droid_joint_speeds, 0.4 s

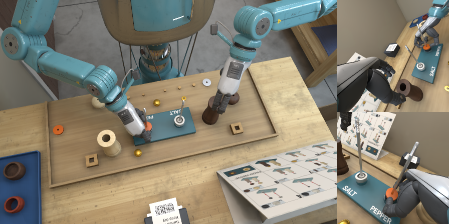R joints 29 42 -45 116 34 -60 57, 448 -126 58, -7 39 -92, 99 9 -4, 17, tips 18 24 106, 17 68 108, 6 44 67. L joints 76 44 -78 125 49 -73 53, 445 96 175, 0 0 -100, -87 49 0, 63, tips 15 -8 124, 23 -86 126, 6 -86 125. Torso joints 340. Base. Camera 735 -155 819, -39 13 -91, 24 97 4

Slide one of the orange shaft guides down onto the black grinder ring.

[0.01, 0.01, 0.00, 0.00, 0.02, 0.01, -0.03, 0.83, 0.000, -0.003, 0.003, -0.001, 0.008, 0.003, 0.000, 0.000, 0.000, 0.00, 0.00, 0.00, 0.00, 0.00, 0.00, 0.00, 0.34, 0.000, 0.000, 0.000, 0.000, 0.000, 0.000, 0.000, 0.000, 0.000, 0.000, 0.000, 0.000, 0.000]
